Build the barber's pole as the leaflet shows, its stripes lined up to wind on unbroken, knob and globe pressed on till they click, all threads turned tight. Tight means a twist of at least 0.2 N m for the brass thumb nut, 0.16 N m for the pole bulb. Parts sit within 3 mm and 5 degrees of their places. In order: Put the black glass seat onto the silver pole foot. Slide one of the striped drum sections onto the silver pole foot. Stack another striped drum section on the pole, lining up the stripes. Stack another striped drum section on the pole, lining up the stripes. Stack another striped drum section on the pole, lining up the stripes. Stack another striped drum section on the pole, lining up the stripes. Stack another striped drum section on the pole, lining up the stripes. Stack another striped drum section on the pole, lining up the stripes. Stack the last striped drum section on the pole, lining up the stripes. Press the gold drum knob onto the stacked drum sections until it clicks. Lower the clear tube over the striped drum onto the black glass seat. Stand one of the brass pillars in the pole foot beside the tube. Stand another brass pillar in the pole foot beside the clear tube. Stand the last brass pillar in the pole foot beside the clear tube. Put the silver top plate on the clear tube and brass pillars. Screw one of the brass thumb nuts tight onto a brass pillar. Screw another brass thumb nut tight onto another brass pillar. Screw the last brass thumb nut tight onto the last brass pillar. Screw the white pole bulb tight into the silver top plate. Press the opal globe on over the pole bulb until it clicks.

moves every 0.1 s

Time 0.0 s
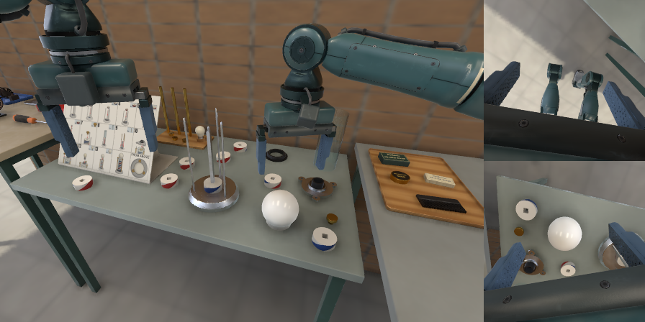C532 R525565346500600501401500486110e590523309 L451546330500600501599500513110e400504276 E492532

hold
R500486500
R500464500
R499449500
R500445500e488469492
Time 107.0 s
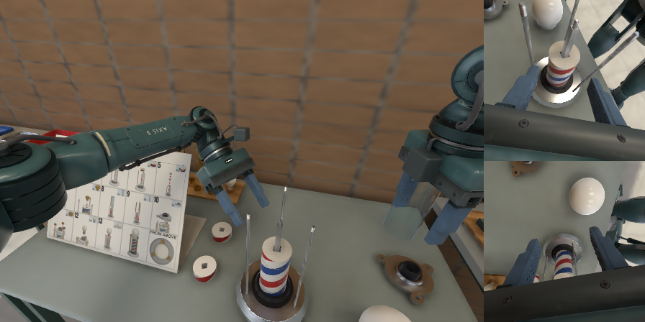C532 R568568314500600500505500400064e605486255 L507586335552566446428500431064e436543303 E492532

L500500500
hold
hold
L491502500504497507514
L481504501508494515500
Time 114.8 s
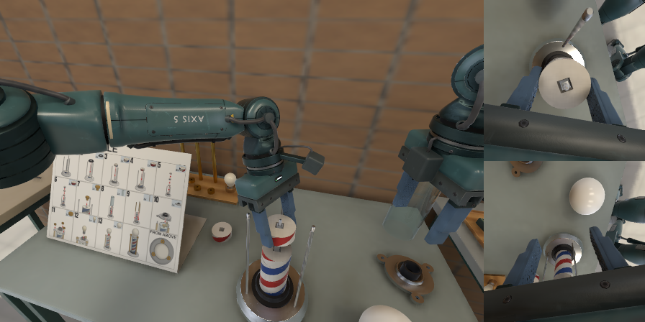C532 R568568314500600500505500400064e605486255 L519586323525593473427500431058e440527301 E492532

L501500499487500487500
L501499499486499487500
L501499499486499487500
L501499499487500487500
L501499499487500487500
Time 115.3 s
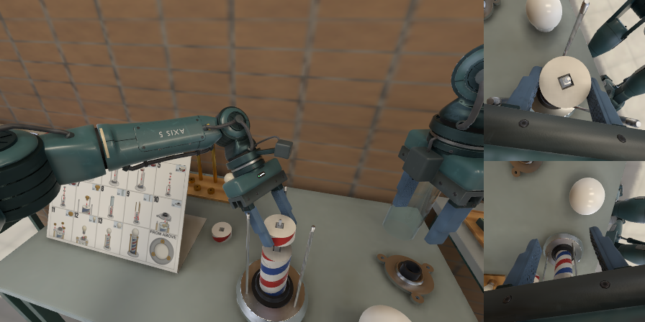C532 R568568314500600500505500400064e605486255 L519586323545575452427500431058e435540303 E492532

L501501499488500488500
L500510500
L500521500500500500500
L500523500
L500520500
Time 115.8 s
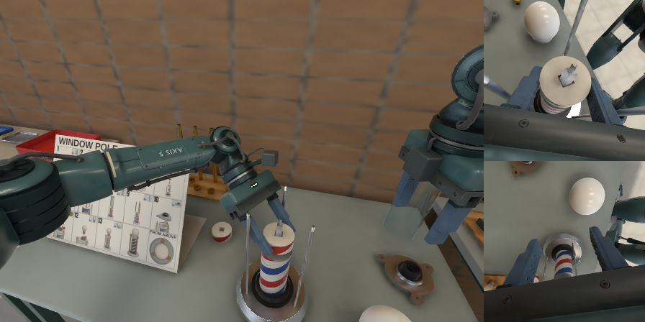C532 R568568314500600500505500400064e605486255 L520592322552566445427500432057e435549303 E492532

L500514500500499501500
L500508500
hold
hold
L500500501500500500500
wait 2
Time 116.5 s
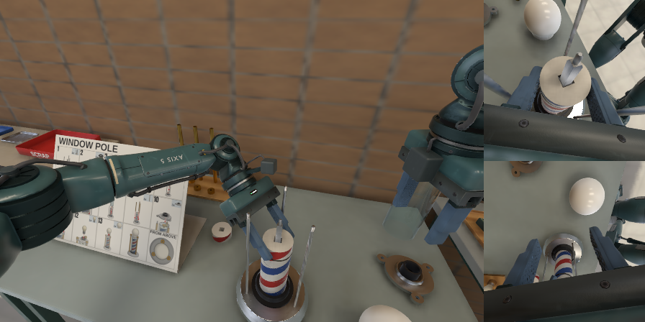C532 R568568314500600500505500400064e605486255 L520595323552565446427501431057e435550303 E492532

hold
L500500500500500500500
hold
hold
hold
L500500500500500500507
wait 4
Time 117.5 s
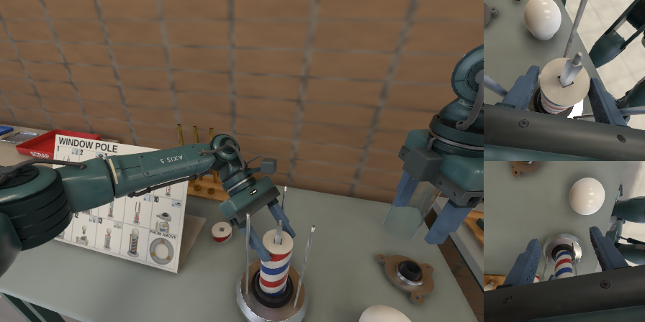C532 R568568314500600500505500400064e605486255 L520595322553565446427501431064e435550303 E492532

L495495505500500501500
L487488513
L482481519500500501500
L481477521
L481475520
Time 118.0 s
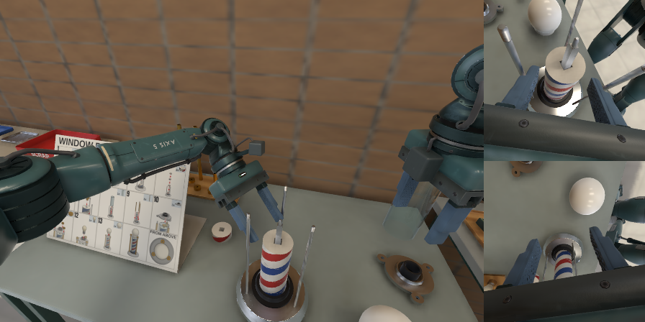C532 R568568314500600500505500400064e605486255 L513588329552566446428500431064e435546303 E492532

L481476520
L486482515
L494492506
hold
L500500500
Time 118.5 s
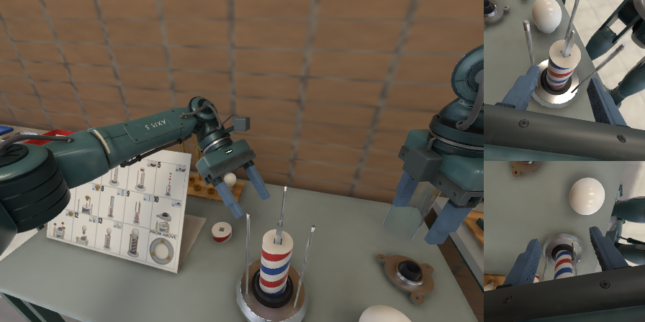C532 R568568314500600500505500400064e605486255 L507581335552566445427500431064e436543303 E492532

hold
L500500500500500500514
L500498500504504499500
L499494501511510498500
L498489501518519497500
L497485501523526496500
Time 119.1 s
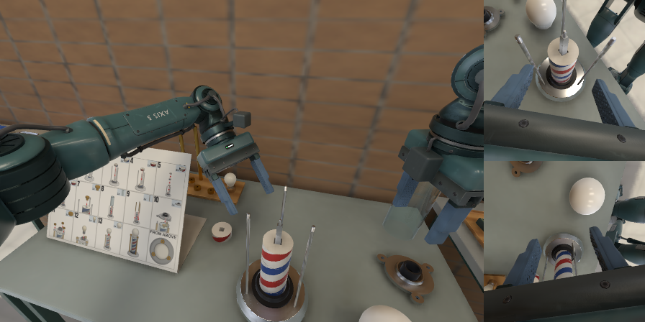C532 R568568314500600500505500400064e605486255 L507577336544574449416514448078e437540303 E492532

L497483501524531496500
L497482502523533497500
L497482502522535498500
L496482502521537499500
L497484502516532500500
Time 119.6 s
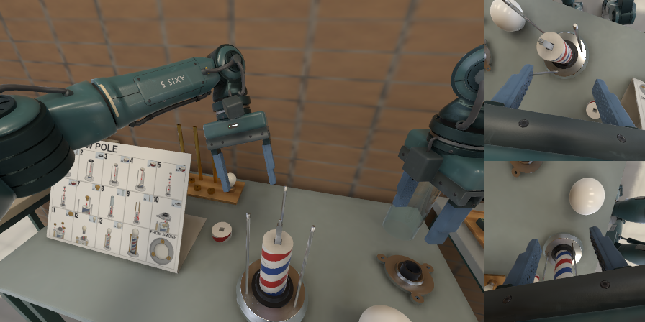C532 R568568314500600500505500400064e605486255 L505568337519591463405526516078e443529302 E492532

L498488502511524501500
L499493501506514501500
hold
hold
L499501500500500500500
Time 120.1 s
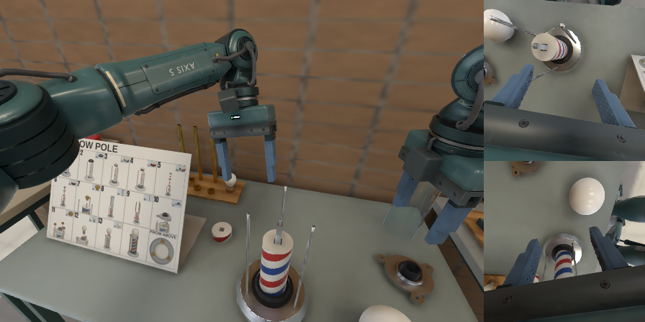C532 R568568314500600500505500400064e605486255 L504565337512594468409523534078e447525301 E492532

B501500494
L500500500 B505498479
B509497461
B512496448
B513495443
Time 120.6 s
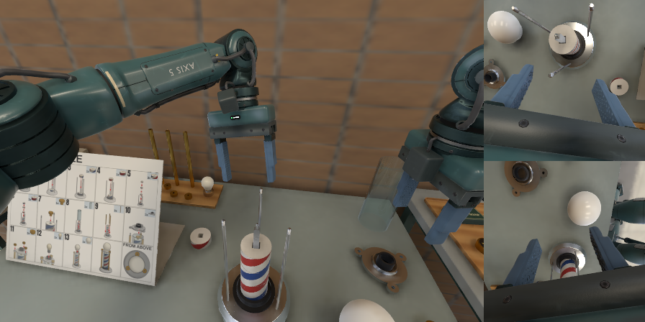C532 R568568314500600500505500400064e605486256 L504565337512594468409523535078e445525299 E492532

B512496449
B509497462
B505499481
hold
hold
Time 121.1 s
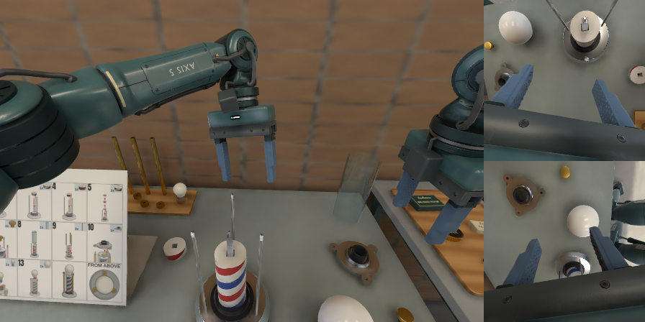C532 R568568314500600500505500400064e606486255 L504565337512594468409523535078e447525301 E492532

hold
hold
hold
hold
L485500505502505500500
L469501510504512501500
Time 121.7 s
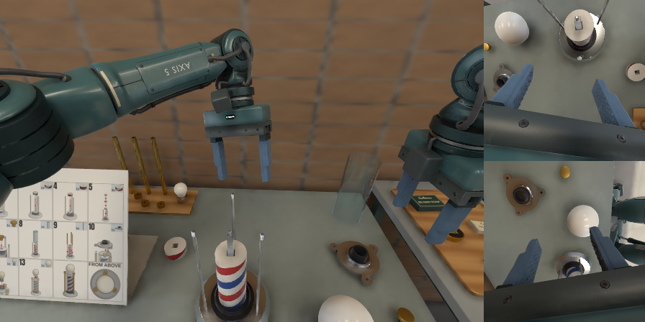C532 R568568314500600500505500400064e605486255 L500565338510595469411522539078e445525301 E492532

L451502516506518502500
L442505519507523502500
L441517519507527503500
L447532517507529504500
L460548514506529505500
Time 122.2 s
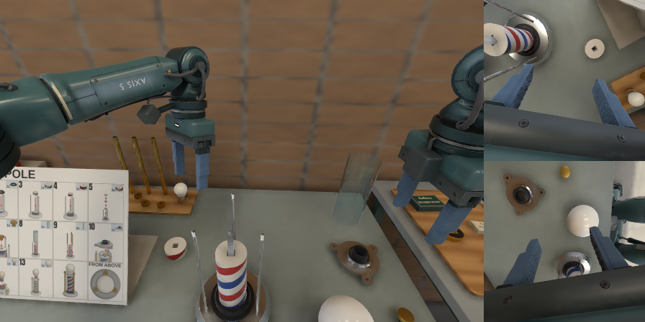C532 R568568314500600500505500400064e605486255 L472575348493598480437511577078e430527300 E492532

L472557510505528506500
L480562507504527506500
L482563506503526506500
L483564506502526507500
L484561506502524507500
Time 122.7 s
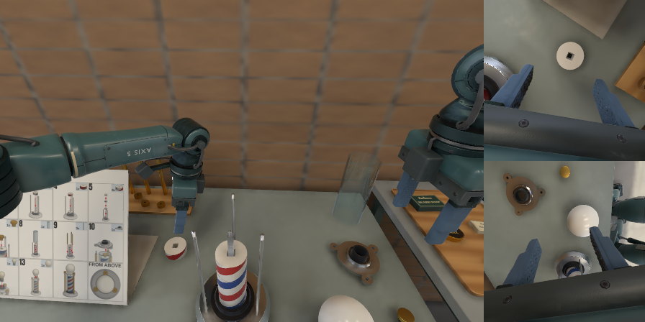C532 R568568314500600500505500400064e605486255 L461608351475597494480501598078e424540301 E492532

L487549505501519506500
L491532504500513504500
L496516502500507502500
L499506500
hold
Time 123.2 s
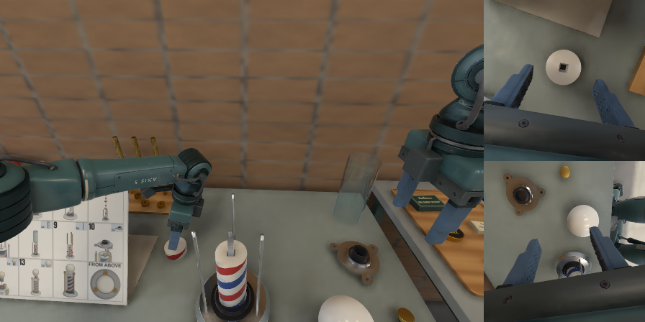C532 R568568314500600500505500400064e605486255 L458621353469595499497500600078e425547302 E492532

hold
L497512501501499500500
L494525501501498500497
L493529500
L495524500
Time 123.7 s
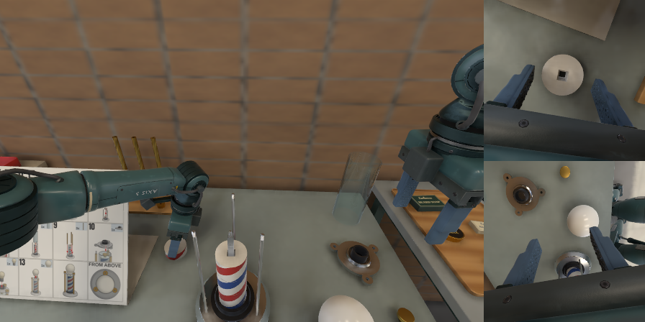C532 R568568314500600500505500400064e605486255 L456630353469595499495500600075e425552301 E492532

L496521499500500500497
L497519500
L499513500500500500497
L500504500
hold
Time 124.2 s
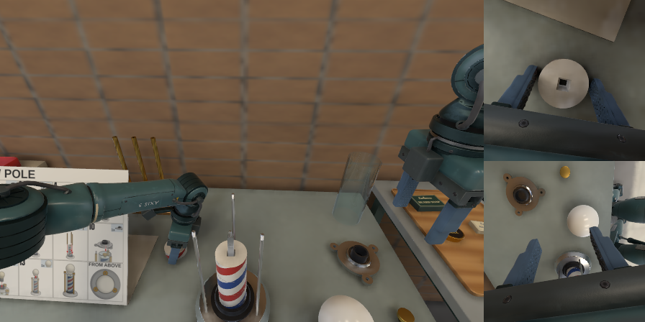C532 R568568314500600500505500400064e605486255 L455636353469595499495500600069e426556301 E492532

L500499500500500500497
L500500500
L500500500500500500497
hold
L500500500500500500497
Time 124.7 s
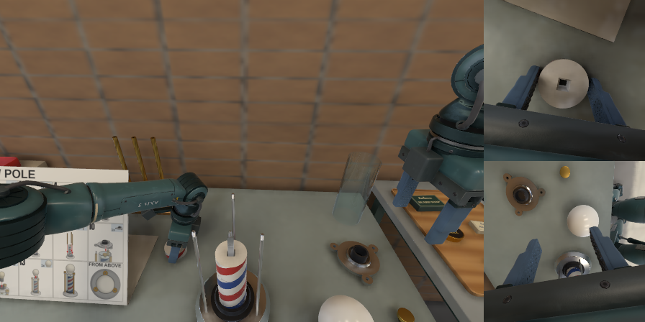C532 R568568314500600500505500400064e605486255 L455636353469595499495500600060e426556301 E492532

hold
L500500500500500500497
hold
L500500500500500500497
hold
hold
L500500500500500500496
L500500500500500500509
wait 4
L500491500
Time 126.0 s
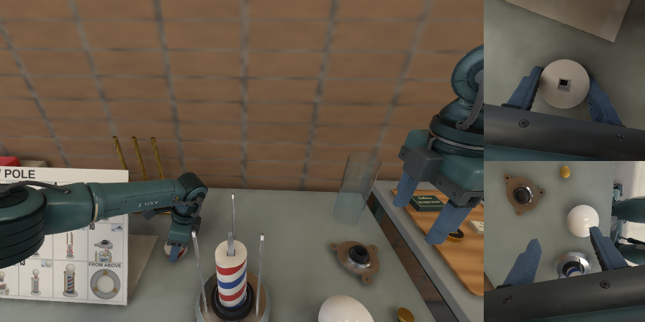C532 R568568314500600500505500400064e605486255 L455636353469595499495500600057e426556301 E492532

L501479499500499500500
L506464495501492499500e494477501
L512453489501484498500
L516446485501478497500
L519446483501475496500
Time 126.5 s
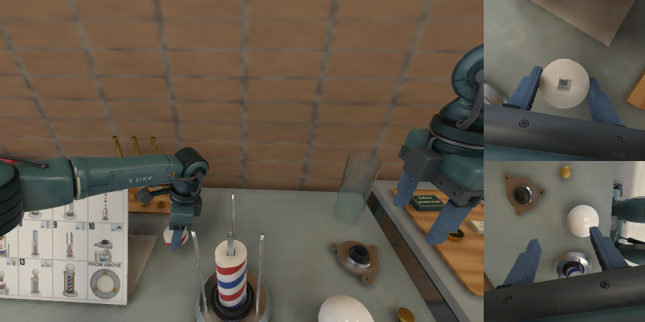C532 R568568314500600500505500400064e605486255 L459617349473596495475498597057e423545301 E492532

L520445483501473497500
L520446483500473498500
L521445482499473498500
L520446482499473499500
L520446483499473499500
